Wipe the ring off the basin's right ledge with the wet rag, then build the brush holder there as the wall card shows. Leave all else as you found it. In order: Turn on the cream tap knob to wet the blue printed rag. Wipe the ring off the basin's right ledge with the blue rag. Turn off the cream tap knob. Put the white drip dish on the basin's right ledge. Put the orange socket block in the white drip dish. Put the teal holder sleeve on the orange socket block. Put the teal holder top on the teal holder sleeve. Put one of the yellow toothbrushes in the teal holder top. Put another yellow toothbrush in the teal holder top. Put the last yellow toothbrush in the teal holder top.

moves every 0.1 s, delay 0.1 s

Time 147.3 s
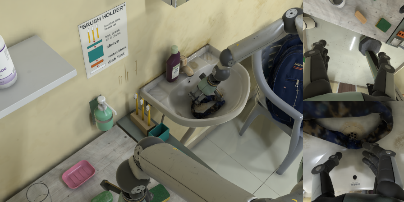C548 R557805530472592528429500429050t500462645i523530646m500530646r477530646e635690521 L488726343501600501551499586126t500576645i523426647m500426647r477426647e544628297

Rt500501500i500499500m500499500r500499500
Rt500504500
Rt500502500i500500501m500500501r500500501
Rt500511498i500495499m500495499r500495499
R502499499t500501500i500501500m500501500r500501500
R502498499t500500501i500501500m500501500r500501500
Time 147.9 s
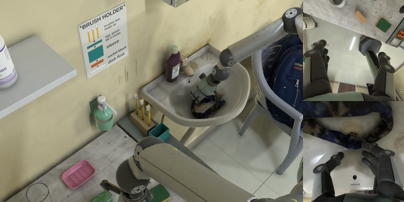C548 R557805530472592528429500429043t500467644i523528647m500528647r477528647e634689521 L488726343501600501551499586126t500576645i523426647m500426647r477426647e544628297

Rt500499501
hold
hold
R501501500
R501503500
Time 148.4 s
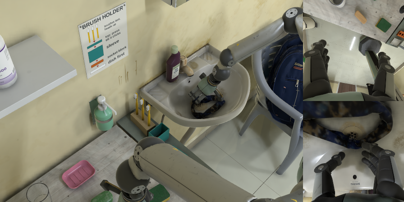C548 R557805530472592528429500429042t500469645i523529646m500529646r477529646e635689521 L488726343501600501551499586126t500576645i523426647m500426647r477426647e544628297

R501505499
R501505499e500509499
R500504500
R501505500
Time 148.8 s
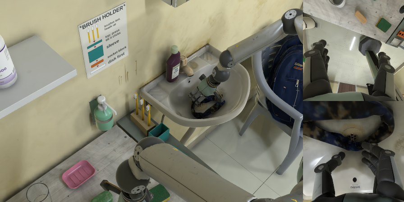C548 R557807530472592528429500429042t500469645i523529646m500529646r477529646e635691521 L488726343501600501551499586126t500576645i523426647m500426647r477426647e544628297

R501505500
R501505499
R501505499
R501505500
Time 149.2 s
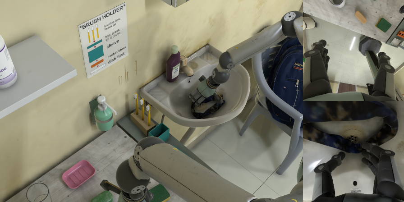C548 R557809530472592528429500429042t500469645i523529646m500529646r477529646e634693521 L488726343501600501551499586126t500576645i523426647m500426647r477426647e544628297

R501505500
R501505500
R501505499500501500500
R501504499
